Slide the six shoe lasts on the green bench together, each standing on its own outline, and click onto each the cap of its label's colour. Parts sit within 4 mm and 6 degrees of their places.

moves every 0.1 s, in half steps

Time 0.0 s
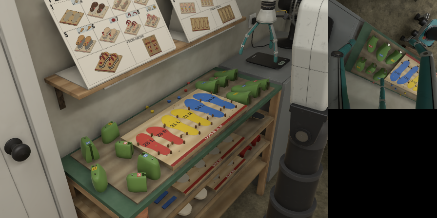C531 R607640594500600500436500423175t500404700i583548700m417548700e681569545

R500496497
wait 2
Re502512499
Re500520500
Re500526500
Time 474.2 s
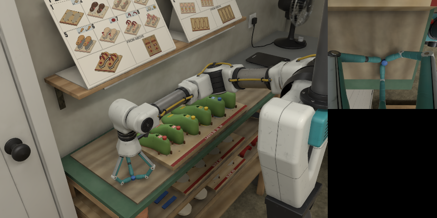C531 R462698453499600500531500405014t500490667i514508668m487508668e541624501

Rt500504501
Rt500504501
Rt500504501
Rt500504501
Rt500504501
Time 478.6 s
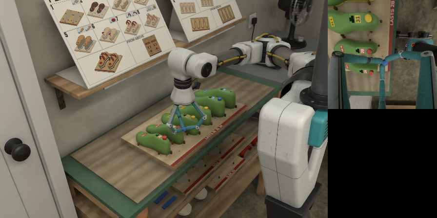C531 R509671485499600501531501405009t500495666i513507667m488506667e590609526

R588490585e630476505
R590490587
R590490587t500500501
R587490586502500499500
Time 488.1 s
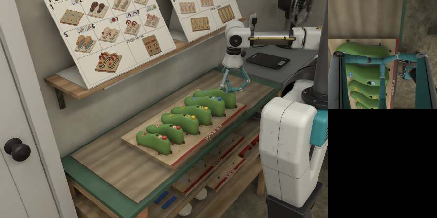C531 R566673557500600501531501405000t500497666i505504667m495504666e648599515

R502514493
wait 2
R502510493
R502508493
R502502493
R502494493
R502480493
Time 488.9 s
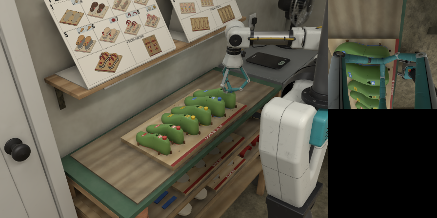C531 R566673557500600500531500405000t500497666i504504667m495504666e648599515

R501464492m510493494
R498444488501500502500t500503497i495496496m505496496
R494430481t500500499i498498498m502498499
R490420469504500505500t500490501i507503500m494503501
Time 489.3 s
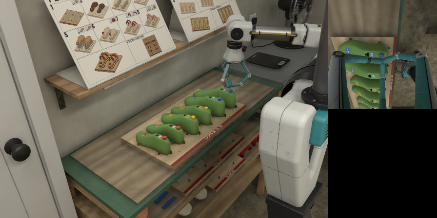C531 R565665556499600501531501405000t500495666i505504667m495503666e649598515

R484416453506500508500t500485501i512506501m488506501
R478416437508500509500t500481501i516509501m484509501
R475418427509500511500t500482500i516509500m484509500
R473426426509500511500t500488512i514508514m486508514
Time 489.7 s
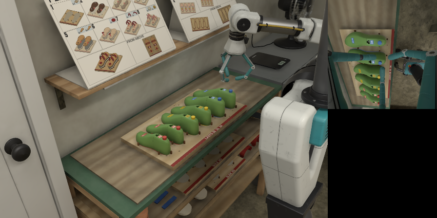C531 R562652546494600505531507405041t500473668i523513668m477513668e651595514

R477434433509500511500t500482530i515509530m485509530
R483448446t500479529i515509529m485509529
R486462462504500505500t500483517i513507516m487508516
R492478478t500485504i513507504m487508504
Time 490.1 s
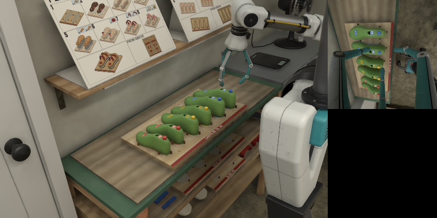C531 R559644539490599509530512405086t500450699i542524699m458525699e653593513

Rt500485501i515508501m485508501
Rt500483500i516509500m484509500
Rt500483500i516509500m484509500
Rt500483500i515509500m485509500
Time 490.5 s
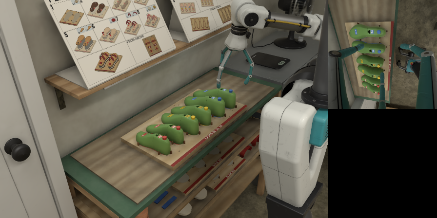C531 R558644538490599509530512405131t500428699i562536700m438536700e653593513

Rt500483500i515509500m485509500
Rt500483500i515509500m485509500
Rt500484500i514508500m486508500
Rt500490500
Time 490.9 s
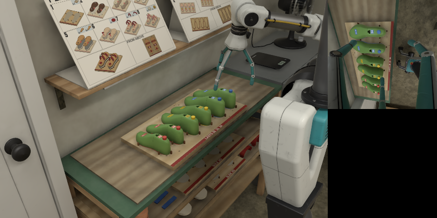C531 R558644538490599509530512405172t500408700i580546700m420546700e653593513

hold
hold
hold
hold
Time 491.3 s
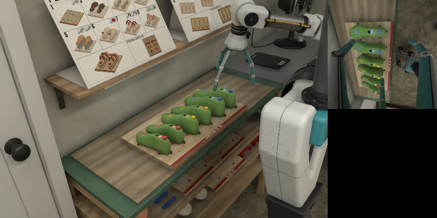C531 R558644538490599509530512405175t500403700i584548700m416548700e653593513

hold
hold
hold
hold
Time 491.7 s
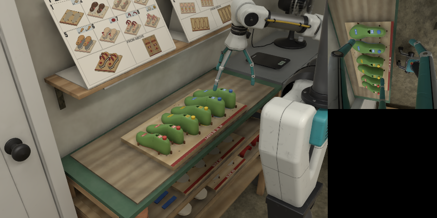C531 R558644538490599509530512405175t500403700i584548700m416548700e653593513

done
